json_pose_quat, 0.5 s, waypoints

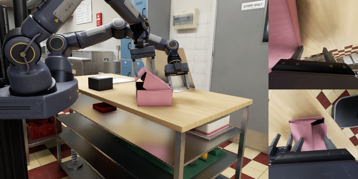R 503 32 984, 14 -1 -99, -99 5 -14, 70. L 673 34 915, 9 -54 -84, 100 2 9, 69. Base. Camera 401 -917 1103, 5 98 -20, 100 -5 1
{"right": {"position": [0.503, 0.032, 0.984], "rotation": [0.047, -0.688, 0.722, -0.052], "gripper": 0.070}, "left": {"position": [0.673, 0.034, 0.915], "rotation": [0.231, 0.679, 0.676, -0.167], "gripper": 0.069}, "base": [0.000, 0.000, 0.000]}

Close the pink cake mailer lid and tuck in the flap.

{"right": {"position": [0.512, 0.031, 0.955], "rotation": [0.101, -0.683, 0.715, -0.111]}, "left": {"position": [0.672, 0.034, 0.913], "rotation": [0.231, 0.679, 0.676, -0.168], "gripper": 0.070}}
